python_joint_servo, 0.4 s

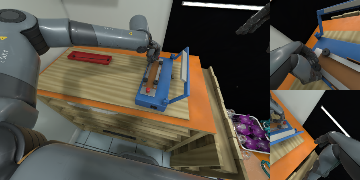R joints 47 92 -10 117 95 -85 28, 522 -303 320, 0 0 -100, 97 26 0, 96, tips 17 -13 122, 29 106 123, 6 107 125, -18 107 121. L joints 93 54 -89 103 74 -47 45, 636 16 110, -1 1 -100, -84 55 1, 27, tips 17 -25 124, 25 -69 125, 6 -69 124, -13 -41 66. Torso joints 595. Base. Camera 123 15 481, 59 12 -80, 19 -98 0
right.servo_j([0.813, 1.604, -0.166, 2.051, 1.666, -1.476, 0.485])
right.gripper.move(0.096)
right.move_thumb(0.017, -0.013, 0.122)
right.move_index(0.029, 0.106, 0.123)
right.move_middle(0.006, 0.107, 0.125)
right.move_ring(-0.018, 0.107, 0.121)
left.servo_j([1.623, 0.947, -1.560, 1.795, 1.299, -0.823, 0.779])
left.gripper.move(0.027)
left.move_thumb(0.017, -0.025, 0.124)
left.move_index(0.025, -0.069, 0.125)
left.move_middle(0.006, -0.069, 0.124)
left.move_ring(-0.013, -0.041, 0.066)
torso.move(0.595)
base.move(0.000, 0.000, 0.000)

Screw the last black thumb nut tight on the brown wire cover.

right.servo_j([0.810, 1.605, -0.165, 2.052, 1.666, -1.474, 0.484])
right.move_index(0.029, 0.106, 0.124)
left.servo_j([1.689, 0.769, -1.606, 1.760, 1.099, -1.316, 1.712])
left.gripper.move(0.028)
left.move_thumb(0.017, -0.024, 0.124)
left.move_index(0.026, -0.068, 0.125)
left.move_ring(-0.013, -0.041, 0.067)
